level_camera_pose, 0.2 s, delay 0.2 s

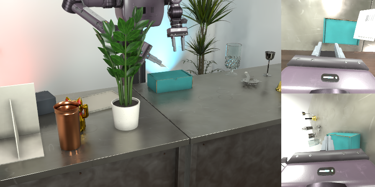R 90 425 1573, 86 51 4, -51 85 -13, 0. L 214 401 1764, 10 95 -29, -94 0 -33, 42. Base. Camera 603, 0 36 93, 100 1 0
R522606643586551504449585487000 L554600691510595471406500467042 B500500500

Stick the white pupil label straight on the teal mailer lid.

R538607654585551512452586483000
